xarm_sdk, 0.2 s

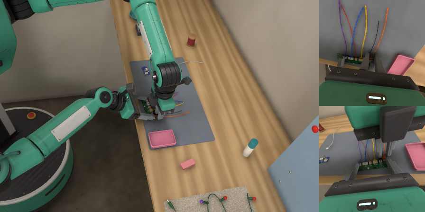R 613 292 16, 52 66 -53, 78 -62 0, 85. L 667 292 19, -2 -1 -100, 79 -62 -1, 17. Camera 921 -278 870, -25 56 -79, 84 53 10
right.set_servo_cartesian([613.0, 292.4, 16.0, -180.0, -57.7, 51.6])
right.set_gripper_position(655)
left.set_servo_cartesian([666.8, 292.3, 18.9, -179.7, 1.1, 52.0])
left.set_gripper_position(130)

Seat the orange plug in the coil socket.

right.set_servo_cartesian([613.8, 291.6, 6.9, -179.7, -56.6, 51.3])
left.set_servo_cartesian([666.6, 292.6, 14.6, -179.7, 1.2, 52.0])
